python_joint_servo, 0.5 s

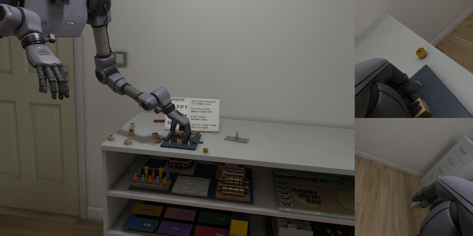R joints 12 36 131 -147 99 -157, 430 -247 345, 0 0 -100, 100 0 0, 96, tips 15 -12 123, 26 105 124, 5 106 125, -16 106 122, -40 102 103. L joints -15 17 92 -7 -45 37, 381 423 28, -1 3 -100, -91 -42 -1, 22, tips 15 -28 125, 22 -65 125, 5 -64 126, -12 -43 56, -28 -40 50. Torso joints 783. Base. Camera 1376 -813 558, -61 75 -26, 77 64 4
right.servo_j([0.208, 0.631, 2.287, -2.570, 1.729, -2.738])
right.gripper.move(0.096)
right.move_thumb(0.015, -0.012, 0.123)
right.move_index(0.026, 0.105, 0.124)
right.move_middle(0.005, 0.106, 0.125)
right.move_ring(-0.016, 0.106, 0.122)
right.move_little(-0.040, 0.102, 0.103)
left.servo_j([-0.269, 0.293, 1.600, -0.127, -0.778, 0.652])
left.gripper.move(0.022)
left.move_thumb(0.015, -0.028, 0.125)
left.move_index(0.022, -0.065, 0.125)
left.move_middle(0.005, -0.064, 0.126)
left.move_ring(-0.012, -0.043, 0.056)
left.move_little(-0.028, -0.040, 0.050)
torso.move(0.783)
base.move(0.000, 0.000, 0.000)

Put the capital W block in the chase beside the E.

left.gripper.move(0.029)
left.move_thumb(0.015, -0.025, 0.125)
left.move_index(0.022, -0.068, 0.125)
left.move_middle(0.005, -0.068, 0.126)
left.move_ring(-0.012, -0.042, 0.061)
left.move_little(-0.027, -0.038, 0.055)
